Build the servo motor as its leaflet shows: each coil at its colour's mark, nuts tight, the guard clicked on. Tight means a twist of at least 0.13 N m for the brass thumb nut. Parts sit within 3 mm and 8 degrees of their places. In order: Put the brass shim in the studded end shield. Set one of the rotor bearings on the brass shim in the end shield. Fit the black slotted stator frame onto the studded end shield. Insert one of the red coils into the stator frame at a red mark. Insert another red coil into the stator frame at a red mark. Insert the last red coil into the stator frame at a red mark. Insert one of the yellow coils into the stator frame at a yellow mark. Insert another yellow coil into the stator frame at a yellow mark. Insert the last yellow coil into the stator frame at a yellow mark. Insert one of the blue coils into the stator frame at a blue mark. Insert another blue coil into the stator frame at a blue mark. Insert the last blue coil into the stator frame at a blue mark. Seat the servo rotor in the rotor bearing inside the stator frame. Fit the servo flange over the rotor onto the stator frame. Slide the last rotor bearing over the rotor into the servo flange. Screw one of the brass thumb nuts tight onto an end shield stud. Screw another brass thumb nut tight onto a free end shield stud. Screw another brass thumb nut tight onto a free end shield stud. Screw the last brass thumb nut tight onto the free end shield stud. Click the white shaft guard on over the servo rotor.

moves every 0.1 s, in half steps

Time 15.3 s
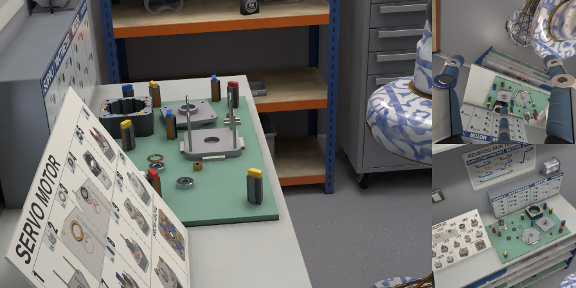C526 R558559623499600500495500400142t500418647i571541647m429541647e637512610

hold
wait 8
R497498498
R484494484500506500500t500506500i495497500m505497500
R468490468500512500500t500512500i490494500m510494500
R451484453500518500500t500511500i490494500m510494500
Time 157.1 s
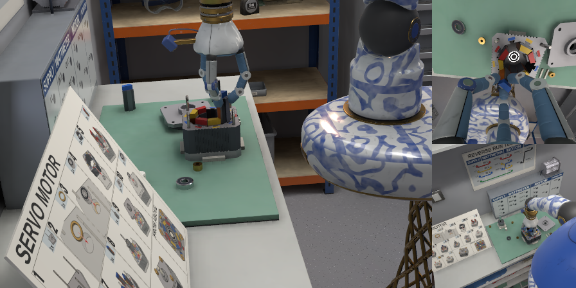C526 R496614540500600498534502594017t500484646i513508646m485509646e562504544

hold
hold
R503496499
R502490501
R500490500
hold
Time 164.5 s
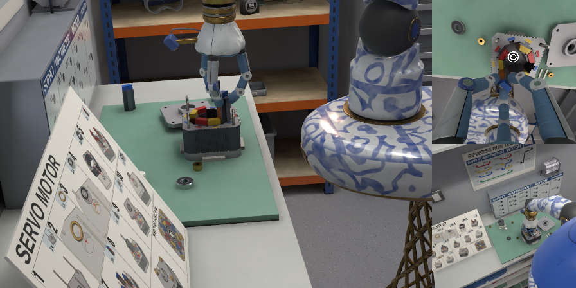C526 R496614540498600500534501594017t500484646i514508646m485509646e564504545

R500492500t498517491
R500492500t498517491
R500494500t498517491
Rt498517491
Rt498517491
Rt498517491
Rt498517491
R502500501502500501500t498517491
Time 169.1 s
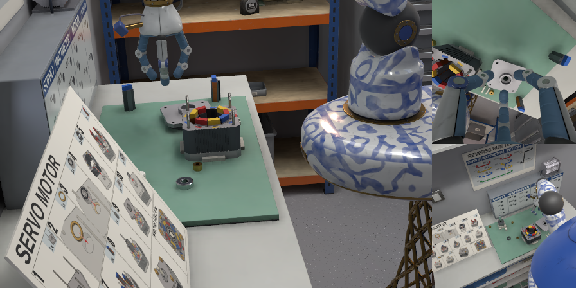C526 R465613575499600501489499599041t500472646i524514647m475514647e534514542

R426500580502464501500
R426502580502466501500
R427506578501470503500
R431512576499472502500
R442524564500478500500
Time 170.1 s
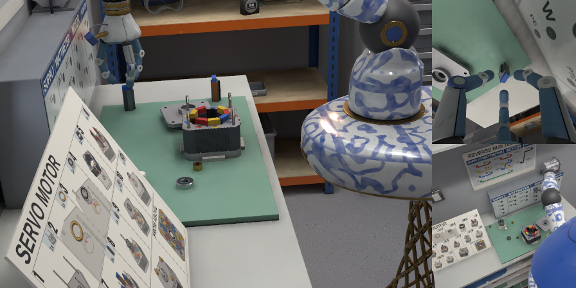C526 R442623601500600501455499589041t500472646i524514647m475514647e509537560

hold
hold
R500514500t500504500i495497500m504497500
R500528500
R500532500502498501500m505497500
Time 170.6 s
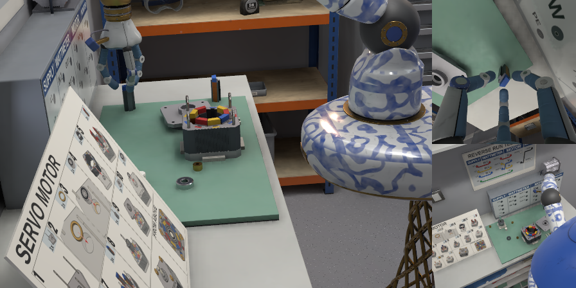C526 R441627601499600501455499589033t500475646i521512647m478512647e508538560

R501524498t500504501i495497500m505498500
R501512498t500504501i495497500m505498500
Rt500505500i495497500m505497500
Rt500506500i495497500m505497500
Rt500506500i495497500m501499500
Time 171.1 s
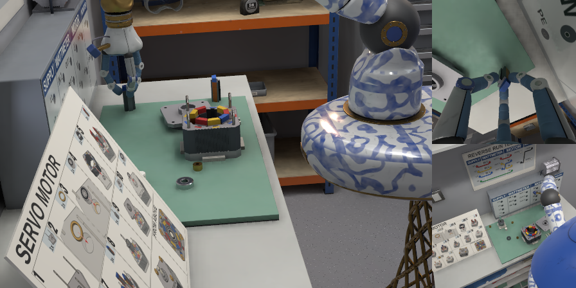C526 R442629601499600502454498589021t500482647i515508647m483509647e508539560

Rt500505500i499500500
Rt500503498i495497497m506497497
Rt500508496i487492493m515492493
Rt500512493i482489489m519489489
Rt500512494i483491490m518490490
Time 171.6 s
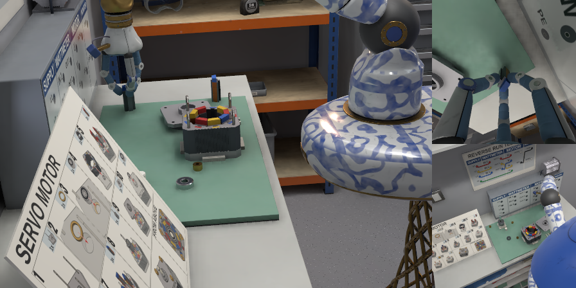C526 R442630601499600502454498589017t500484646i514507647m485508647e508539560

Ri483492490m517491491
Ri482492490
R502494501
R502488501m518491490
R500474500500502500500
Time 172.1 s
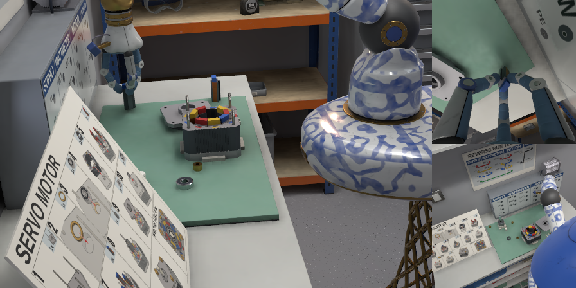C526 R442628601499600502455498589017t500484646i514507647m485508647e508539560

R501456498500506500500
R503430495500518500500
R509414489500530500500t500513493i480490488m520490488
R518412476498540499500t500515492i478489487m522488487
R527422462498544499500t500516492i477489486m523488486
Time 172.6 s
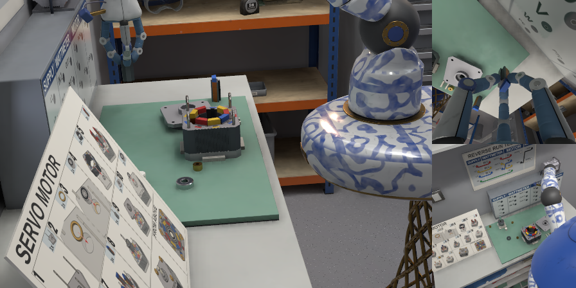C526 R444608597499600501478498598017t500485646i514507647m485508647e513531557

R537442448498550499500
R545462434501554498500e545458443
R552480422501560498500e551458435
R557492413498566499500e558460439
R562498413498568499500
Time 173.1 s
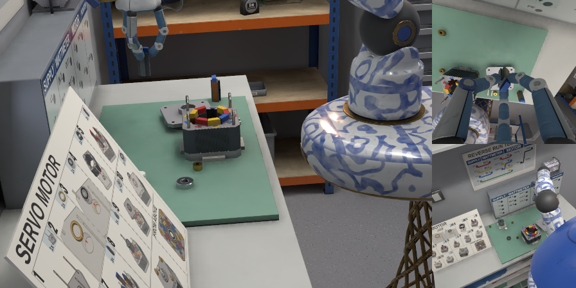C526 R457601577498600501532500595016t500485646i514508647m485509647e527519542

R562500413499568497500
R561500411499566497500
R561500411499564497500
R563500412499560497500
R559504414499554497500
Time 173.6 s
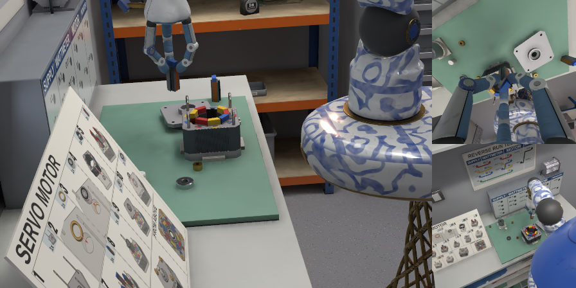C526 R474602554498600501579501561016t500485646i514508647m485509647e546511532

R551514423501544498500
R542524439500534500500
R528530460498522499500
R513530482498512499500
R504520493
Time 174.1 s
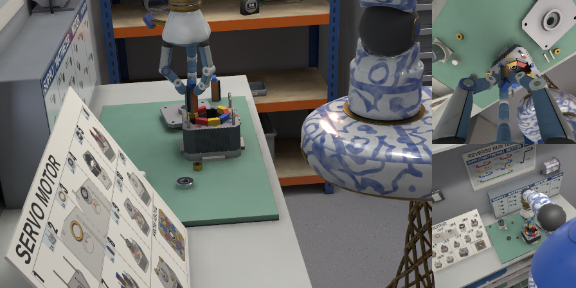C526 R481609542498600501591501541016t500485646i514508647m485509647e554509530

hold
hold
hold
R499504502501500498500
R499508502502500497500t500515492i476489485m524489485
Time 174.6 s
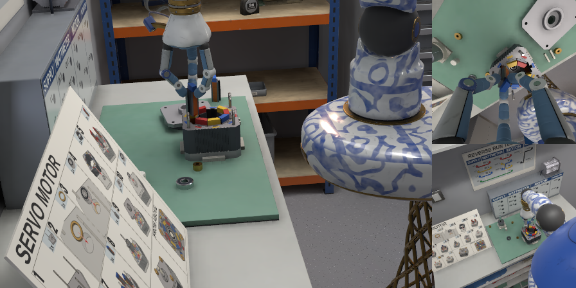C526 R481610542499600501591500541016t500485646i514508647m485509647e553509529

R499510502
R500512500
R500512500
R500512500
R500512500
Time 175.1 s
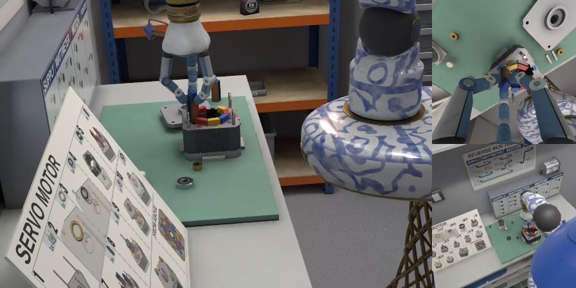C526 R481613542500600501591499541016t500485646i514508647m485509647e551510527

R500510500
hold
R500500500
hold
hold
R500510500
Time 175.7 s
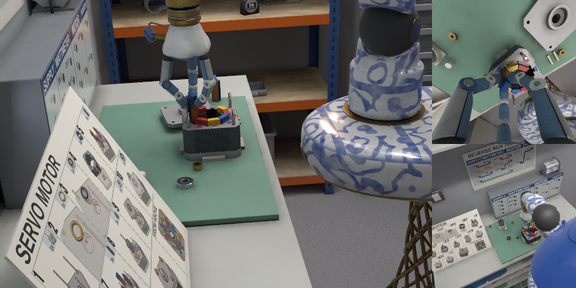C526 R481615542500600501591500541016t500485646i514508647m485509647e550511527

R500522500
R500524500
R500518500
R502510501
hold
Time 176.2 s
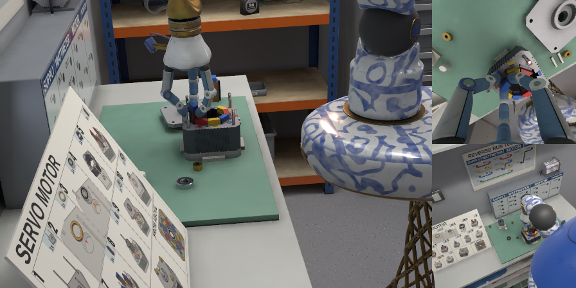C526 R481620542500600501591499541016t500485646i514508647m485509647e547512525

hold
hold
R500500500t500507497i487495494m513494494
R500502500t500499500i499500500m501500500
Ri501500500m499500500
Rt500499500i501501500m499501500
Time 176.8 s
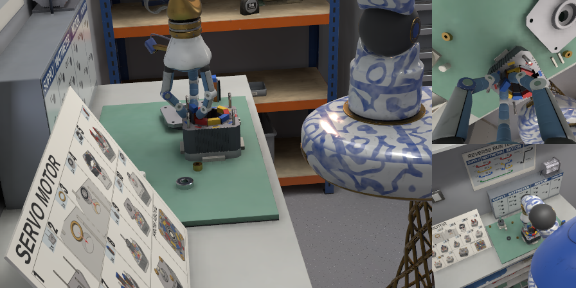C526 R481620542500600501591499541020t500483646i515508647m483509647e547512525

Rt500499499i501501499m499501499
R500496500t500498499i502501499m498501499
R500482500t500491500i508505499m493504499
R500470504t500490501i509505500m493504500
R504468521501496498500
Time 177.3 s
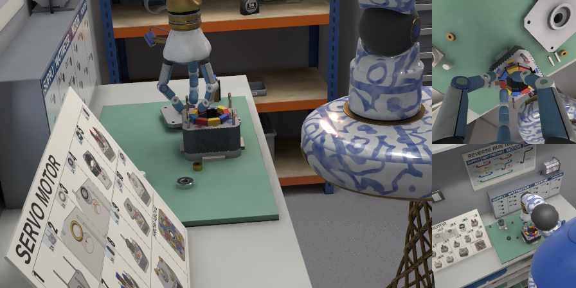C526 R481616543500600501591500541036t500474646i522513646m477513646e549511526

R506474541501492498500
R509482568500484500500t500498500
R514490591500478500500
R517496602500472500500
R516498604500468500500
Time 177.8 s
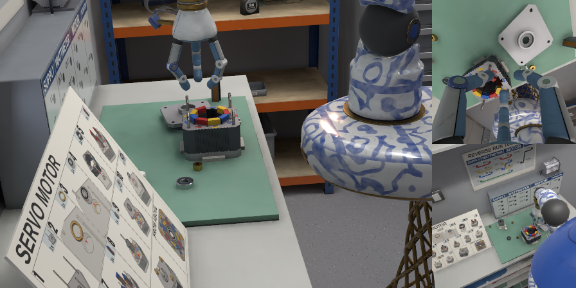C526 R485612564500600501581499558041t500471646i525514647m476514646e550508535

R516500604500466500500
R517500607500464500500
R517500607500464500500
R515500606502466501500
R516506604502468501500
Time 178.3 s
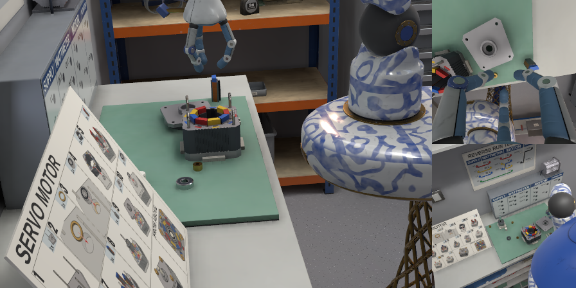C526 R490613593500600501559499581041t500471646i525514647m476514646e544509546

R515512599502472501500
R512524579500478500500
R510534554500484500500
R506542529502490501500
R502540513
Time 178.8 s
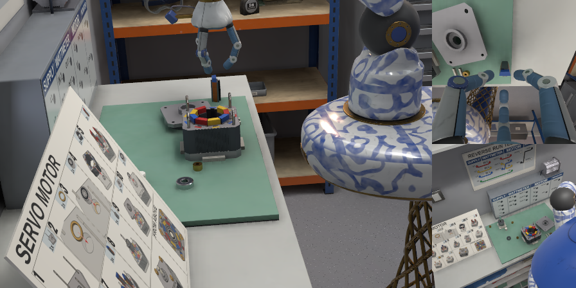C526 R492620609500600501545499589041t500471646i525514647m476514646e535514554

R501526503
hold
hold
hold
R498514499500498500500t500502500i497499500m502499500
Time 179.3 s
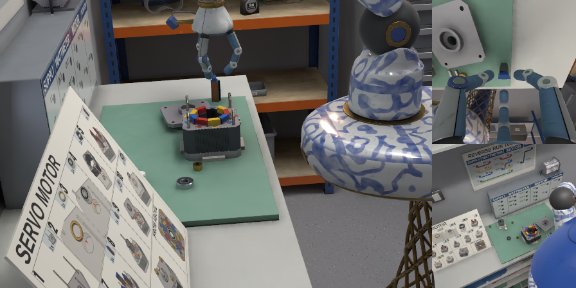C526 R493623609500600501545499589041t500471646i525514647m476514646e533515554

R500528500t500504500i496498500m504498500
R499530502t500504500i496498500
R500524500t500504500i496497500m504498500
R500514500t500504500i496497500m504498500
Rt500504500i496497500m504498500
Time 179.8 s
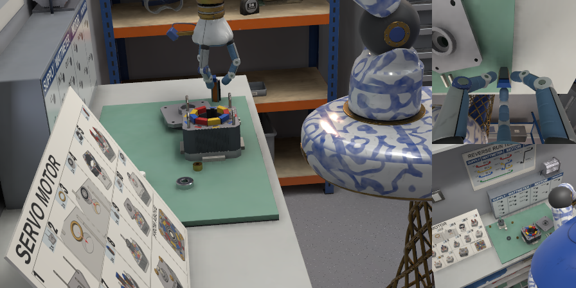C526 R492630609500600501544499590030t500477646i520511647m481511647e530517556

Rt500504500i495498500m504498500
Rt500504500i495498500m504497500
Rt500504500i495498500m504497500
Rt500504500i499500500m504497500
Rt500502499i496497498m504498498
Rt500508496i487492493m512493493
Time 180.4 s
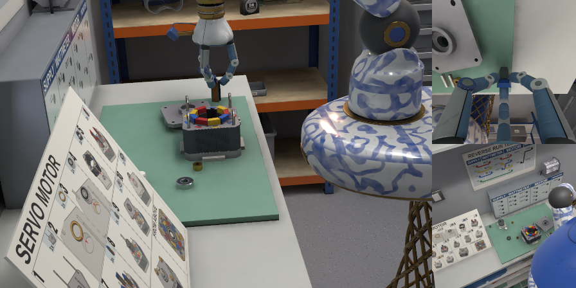C526 R492630609500600501544499590020t500482647i516509648m485509647e530517556

Rt500511494i483490490m516491490
Rm515492491
R500498500m514492492
R500494500
R500488500
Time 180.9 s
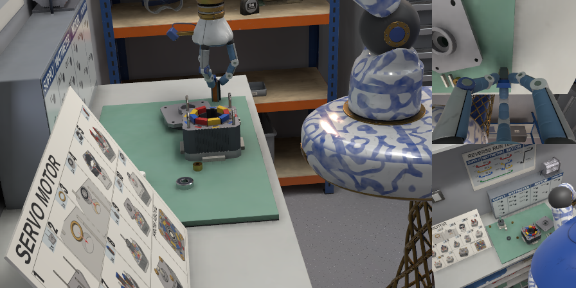C526 R492630609500600501544499590017t500483646i514508646m486508646e530517556

R501472498500498500500
R501454498500492500500
R501430491500478500500
R498416480500462500500t500513494i483490490m516492491
R499426462500454500500t500514493i481489488m518491489
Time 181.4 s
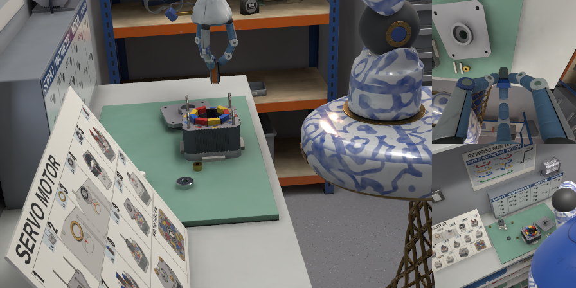C526 R492615607499600501530499595017t500483646i514508646m486508646e540511554

R501444447500448500500t500516492i479487487m520490488
R499466426498440499500i479487486m520489488
R499484407498430499500
R496494396501424498500
R498498392500420500500
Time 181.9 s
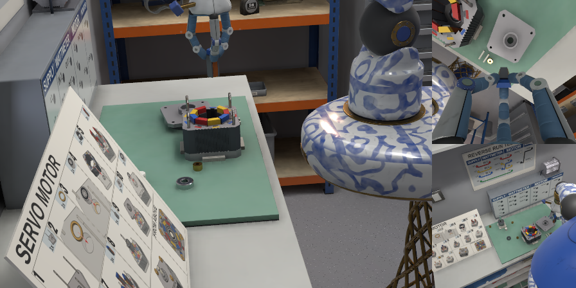C526 R492607586499600502471498596017t500483646i514508646m487508646e555505551

R499500391498422499500
R499500391498430499500
R497500401498444499500
R499502418498458499500
R500506444498474499500
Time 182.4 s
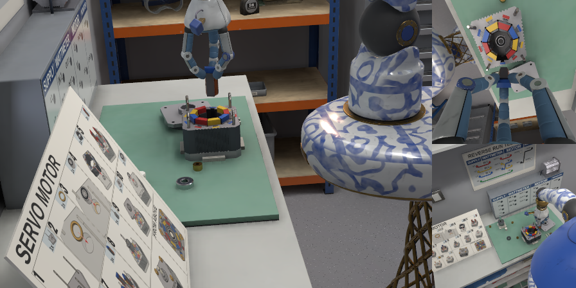C526 R491608559499600501423498564017t500483646i514508646m487508646e561504549

R499510469498488499500
R500508488
hold
R500498500499500502500
R500498500
